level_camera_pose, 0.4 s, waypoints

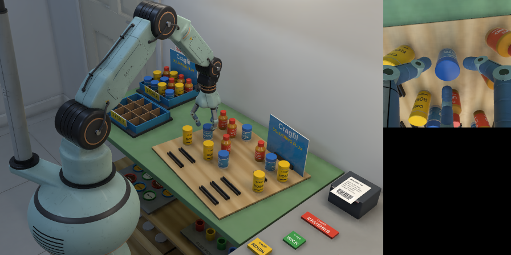R 62 983 1516, 1 100 1, 100 -1 -5, 53, tips 0 -35 147, 30 17 146, -30 17 147. Base. Camera 1064, 0 55 83, 100 0 0
R515746629501600501600499495053t500500500i500500500m500500500 B500500500

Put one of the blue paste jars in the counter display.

R515750629501600501600499495053
